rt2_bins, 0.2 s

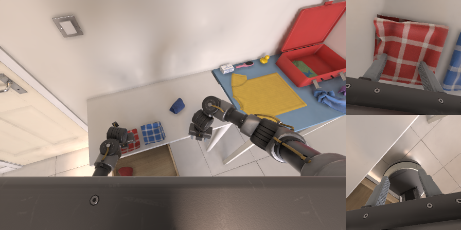R 425 -144 832, -2 -6 -100, -25 -97 6, 60. L 418 264 776, 16 5 -99, 30 -96 0, 66. Base. Head 0 60. Camera 117 0 1625, 50 0 -87, 0 -100 0

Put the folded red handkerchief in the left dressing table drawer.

0 128 128 128 128 128 128 116 122 126 128 128 128 128 103 128 128 128 128 128
